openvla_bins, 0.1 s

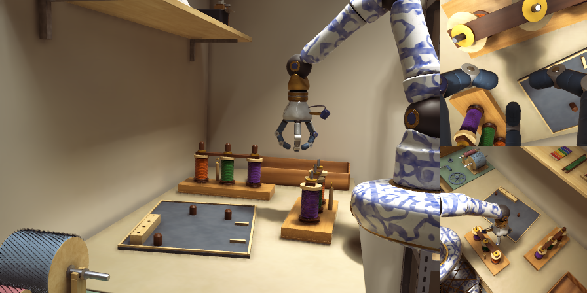R 231 11 1357, -1 99 15, -92 5 -39, 38, tips 0 -27 133, 23 13 133, -24 13 132. Base. Camera 1189, 2 -99 -14

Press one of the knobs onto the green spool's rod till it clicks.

112 134 123 128 128 128 68 128 128 128 128 128 128 128 128 128 128 128 128
